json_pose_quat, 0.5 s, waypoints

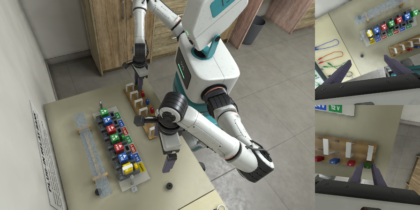R 329 -137 34, 0 0 -100, 25 -97 0, 32. L 335 391 278, 0 0 -100, 0 -100 0, 128. Base. Camera 478 678 952, -20 -57 -80, -97 21 10
{"right": {"position": [0.329, -0.137, 0.034], "rotation": [0.002, 0.992, 0.128, 0.001], "gripper": 0.032}, "left": {"position": [0.335, 0.391, 0.278], "rotation": [0.000, 1.000, 0.000, 0.000], "gripper": 0.128}, "base": [0.000, 0.000, 0.000]}

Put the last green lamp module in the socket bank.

{"right": {"position": [0.329, -0.136, 0.049], "rotation": [0.000, 0.993, 0.122, 0.000], "gripper": 0.011}}
